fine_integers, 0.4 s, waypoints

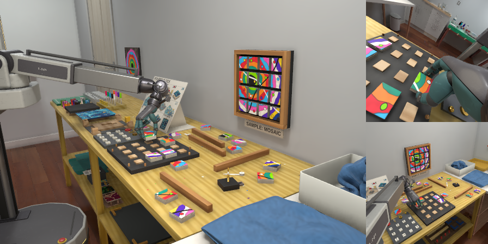R 674 -366 860, 7 -20 -98, -96 -29 0, 46, tips 17 14 122, 23 75 123, 6 75 123, -8 28 65, -17 31 56. Base. Camera 530 -1751 1289, 21 94 -26, 97 -23 -4
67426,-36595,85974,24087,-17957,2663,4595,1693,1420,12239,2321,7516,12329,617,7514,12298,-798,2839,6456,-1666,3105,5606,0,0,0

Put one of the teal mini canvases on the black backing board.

67254,-36687,85798,24124,-17687,2754,3102,1791,4020,11539,2258,6091,12104,535,6239,11888,-814,2849,6295,-1629,3064,5763,-5,12,-1
